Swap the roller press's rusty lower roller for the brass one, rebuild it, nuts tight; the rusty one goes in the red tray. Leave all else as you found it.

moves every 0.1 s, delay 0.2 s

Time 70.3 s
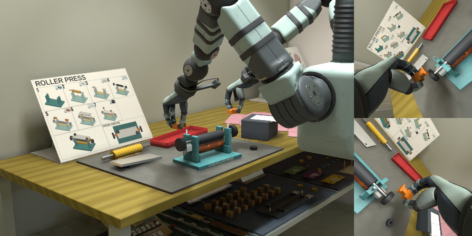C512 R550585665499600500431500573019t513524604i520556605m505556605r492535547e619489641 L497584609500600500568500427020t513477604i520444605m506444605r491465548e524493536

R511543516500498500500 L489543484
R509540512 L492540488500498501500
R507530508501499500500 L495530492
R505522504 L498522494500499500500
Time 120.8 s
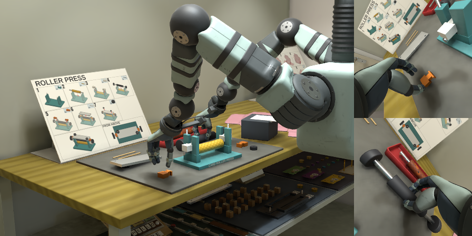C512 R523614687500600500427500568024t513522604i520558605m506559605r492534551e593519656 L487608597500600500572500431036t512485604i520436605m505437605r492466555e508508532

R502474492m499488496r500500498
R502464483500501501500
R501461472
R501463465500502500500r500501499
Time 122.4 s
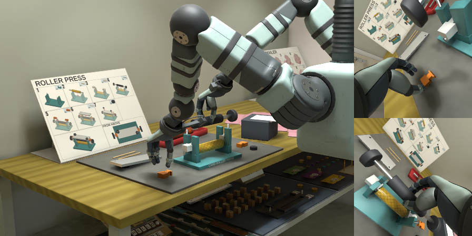C512 R523587637500600500434500575024t512522604i519558605m506558605r491536547e594496625 L487608597500600500572500431036t512485604i520436605m505437605r492466555e509508532

hold
R501498500
hold
hold
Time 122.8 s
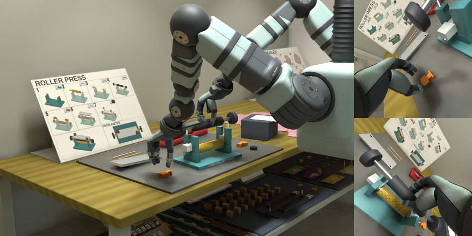C512 R523588636500600500434500575024t512522604i519558605m506558605r491536547e593496625 L487608597500600500572500431036t512485604i520436605m505437605r492466555e509508532

hold
hold
hold
R503498500
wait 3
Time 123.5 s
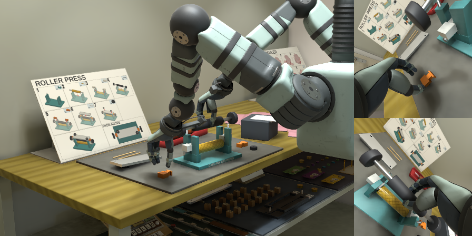C512 R523588637500600500434500575024t512522604i519558605m506558605r491536547e593496625 L487608597500600500572500431036t512485604i520436605m505437605r492466555e509508532

R502504501
R503509501
R503512501
R502513501
R502514500
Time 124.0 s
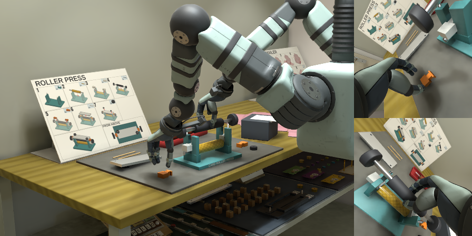C512 R524590637500600500434500575024t512522604i519558605m506558605r491536547e592497626 L487608597500600500572500431036t512485604i520436605m505437605r492466555e509508532

R502514500
R501512500
R502509500
R502504500
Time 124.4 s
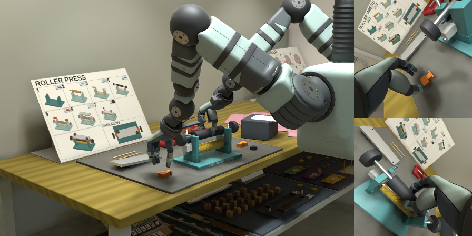C512 R524597637500600500434500575024t512522604i519558605m506558605r491536547e589500626 L487608597500600500572500431036t512485604i520436605m505437605r492466555e509508532

hold
hold
hold
hold
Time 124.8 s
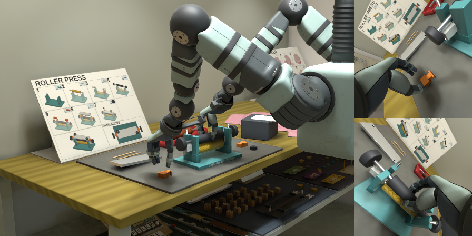C512 R524600637500600500434500575024t512522604i519558605m506558605r491536547e588502627 L487608597500600500572500431036t512485604i520436605m505437605r492466555e509508532

R501500500t502518495i500490498m499490497
Rt501506499i500497499m500497499
Rt500499500i499500500m501500500
Ri499501500m500501500
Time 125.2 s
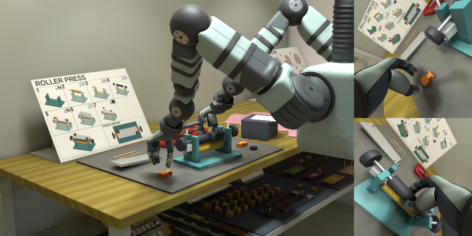C512 R524600637500600500434500575024t512521604i520558605m505558605r491536547e587502627 L487608597500600500572500431036t512485604i520436605m505437605r492466555e509508532

Ri500501500m500501500
Rt500500499i500501500m500501500
R502494500t500498500i500503500m500503500
R502485500t500492500i500507500m500507500r500499502
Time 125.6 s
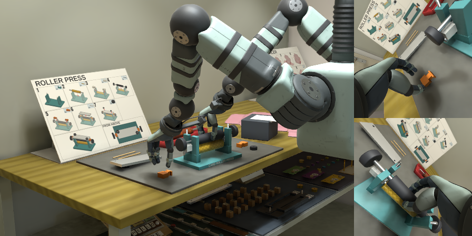C512 R524600637500600500434500575028t512519604i519560605m506560605r491536547e587502627 L487608597500600500572500431036t512485604i520436605m505437605r492466555e508508532

R502474500t500492500i500507500m500507500r500498505
R503466501t500498500i501501500m499500500r501498505
R507469506t500498500i501502500m500501500r500499505
R513478514t501500501i500499500m500499500r500500504
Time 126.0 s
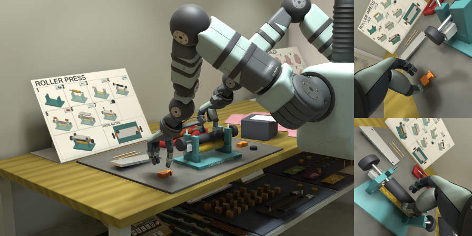C512 R524594637500600500434500575040t512513604i519566605m506566606r491535549e591499626 L487608597500600500572500431036t512485604i520436605m505437605r492466555e509508532

R523488526500499500500
R531496536500498500500t500502500i500498500m500499500
R535499540t500506499i500498500m500497499
R536500541500498500500t500501500m500499500e534499533
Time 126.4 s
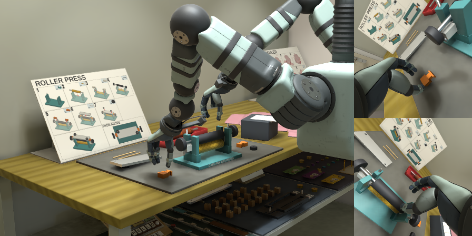C512 R529584643500600500434500575041t513512605i520566605m506566606r491534555e600493630 L487608597500600500572500431036t512485604i520436605m505437605r492466555e509508532

R536503540500498500500t500501500m500499500e535503534
R535509540500498500500t500499500
R531519536500498500500
R528529531500498500500
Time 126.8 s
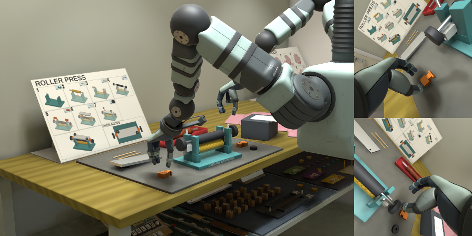C512 R544585661500600500431500573036t513515605i520564605m506564605r491534555e615492643 L488608597500600500572500431036t512485604i520436605m505437605r492466555e508508532

R523533525500498500500
R517530520500498500500
R511526513
R507522506501499501500
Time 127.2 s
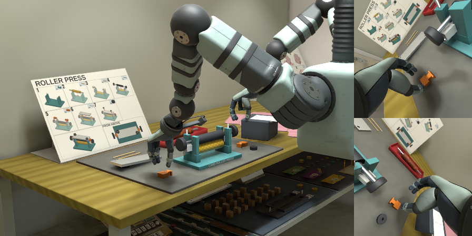C512 R556596674500600499429500571036t513515604i520564605m505564605r491534555e624498656 L488608597500600500572500431036t512485604i520436605m505437605r492466555e508508532

R503518502
R502514500500500500500
R501507500
hold
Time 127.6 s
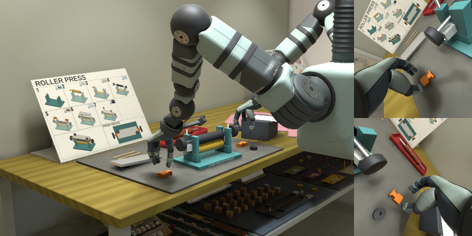C512 R559607678499600500428499569036t513515604i520564605m505564605r491534555e623505662 L488608597500600500572500431036t512485604i520436605m505437605r492466555e508508532

hold
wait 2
R500500499
R499500499
hold
